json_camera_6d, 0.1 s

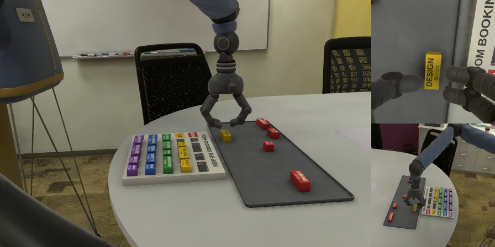R 130 8 1012, 3 95 30, -100 4 -5, 27, tips 0 -25 159, 15 24 160, -15 24 160. Base. Camera 359, -3 -96 -29
{"arm": {"position": [0.130, 0.008, 1.012], "rotation": [0.063, 0.297, -0.953, -0.998, 0.045, -0.052], "gripper": 0.027, "thumb": [0.000, -0.025, 0.159], "index": [0.015, 0.024, 0.160], "middle": [-0.015, 0.024, 0.160]}, "base": [0.000, 0.000, 0.000]}

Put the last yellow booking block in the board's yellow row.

{"arm": {"position": [0.131, 0.015, 1.014], "rotation": [0.063, 0.297, -0.953, -0.998, 0.046, -0.051], "gripper": 0.027, "thumb": [0.000, -0.025, 0.159], "index": [0.015, 0.024, 0.160], "middle": [-0.015, 0.024, 0.160]}, "base": [0.000, 0.000, 0.000]}
